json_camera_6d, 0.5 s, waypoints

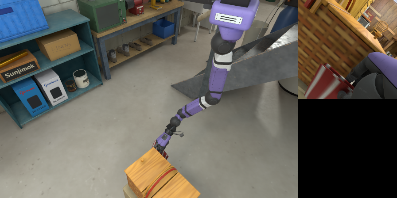R 93 375 1336, -16 82 55, -64 34 -69, 5, tips 18 39 120, 21 60 122, 2 57 123, -15 146 86, -27 53 107. Base. Camera 1714, 0 -70 -71
{"arm": {"position": [0.093, 0.375, 1.336], "rotation": [0.749, 0.464, -0.474, -0.643, 0.336, -0.688], "gripper": 0.005, "thumb": [0.018, 0.039, 0.120], "index": [0.021, 0.060, 0.122], "middle": [0.002, 0.057, 0.123], "ring": [-0.015, 0.146, 0.086], "little": [-0.027, 0.053, 0.107]}, "base": [0.000, 0.000, 0.000]}

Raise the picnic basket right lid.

{"arm": {"position": [0.095, 0.359, 1.317], "rotation": [0.754, 0.468, -0.461, -0.635, 0.342, -0.692], "gripper": 0.000, "thumb": [0.016, 0.064, 0.106], "index": [0.021, 0.047, 0.118], "middle": [0.005, 0.043, 0.115], "ring": [-0.010, 0.148, 0.083], "little": [-0.027, 0.053, 0.107]}, "base": [0.000, 0.000, 0.000]}
